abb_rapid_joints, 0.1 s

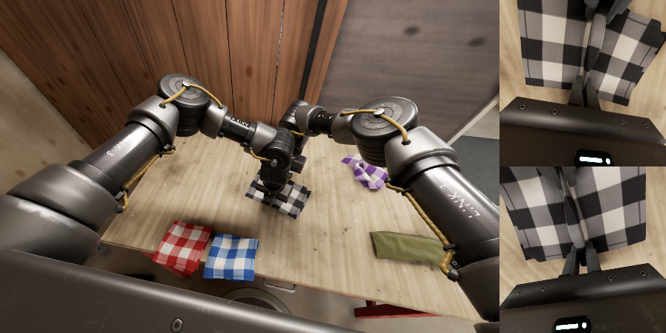R joints 88 -8 -126 50 -61 30 -8, 585 -37 838, -15 5 -99, 31 95 0, 13. L joints 89 -2 -115 93 -63 -12 166, 484 -5 839, 15 -5 -99, -31 -95 0, 5. Torso joints 757. Base. Camera 125 14 1448, 63 12 -77, 18 -98 0
T_ROB_R: MoveAbsJ [88.5,-8.0,-126.4,50.1,-61.3,29.9,-8.5], vmax, fine, tool0;
T_ROB_R: g_MoveTo 13.1;
T_ROB_L: MoveAbsJ [88.5,-1.7,-114.6,93.1,-63.4,-11.8,166.3], vmax, fine, tool0;
T_ROB_L: g_MoveTo 4.9;
Set_torso [757.2];
Set_base [0.0,0.0,0.0];

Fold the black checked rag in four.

T_ROB_R: MoveAbsJ [88.6,-7.8,-126.2,50.5,-61.3,29.7,-8.3], vmax, fine, tool0;
T_ROB_R: g_MoveTo 3.1;
T_ROB_L: MoveAbsJ [88.5,-1.7,-114.6,93.0,-63.3,-11.8,166.2], vmax, fine, tool0;
T_ROB_L: g_MoveTo 5.9;
Set_base [0.2,0.0,0.0];
